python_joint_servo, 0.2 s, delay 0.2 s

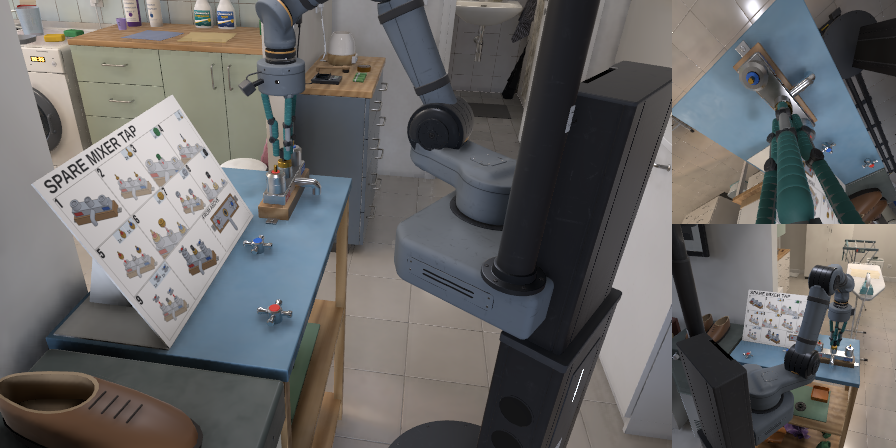R joints 15 -32 19 99 -20 73 48, 548 57 118, 0 0 -100, -79 -62 0, 20. Torso joints 736. Base. Camera -286 796 563, 58 -64 -50, -73 -68 2
arm.servo_j([0.270, -0.558, 0.340, 1.723, -0.357, 1.272, 0.842])
arm.gripper.move(0.020)
torso.move(0.736)
base.move(0.000, 0.000, 0.000)

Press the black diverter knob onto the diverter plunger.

arm.servo_j([0.270, -0.560, 0.334, 1.725, -0.355, 1.268, 0.845])
arm.gripper.move(0.035)
